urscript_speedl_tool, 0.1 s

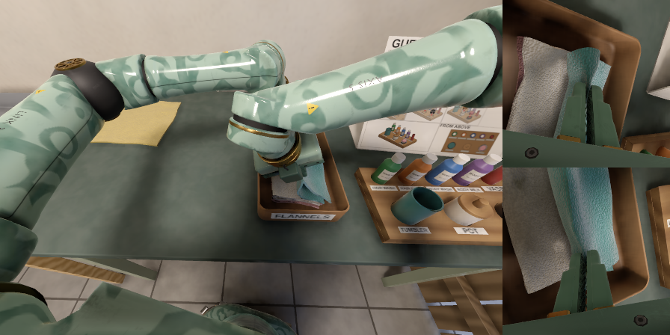R 108 319 240, 46 85 26, 88 -47 -3, 4. L 114 320 413, 46 83 31, 88 -47 -3, 4. Base. Head 14 52. Camera 1239, 0 78 62, 100 0 0

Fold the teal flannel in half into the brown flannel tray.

speedl(in_tool([0.000, -0.040, 0.012, 0.00, 0.00, 0.00]), a=5) # right
rq_move(250) # right
speedl(in_tool([-0.002, -0.033, 0.009, 0.00, 0.00, 0.00]), a=5) # left
rq_move(251) # left
set_base([0.000, 0.000, 0.00])
set_head([0.00, 0.00])
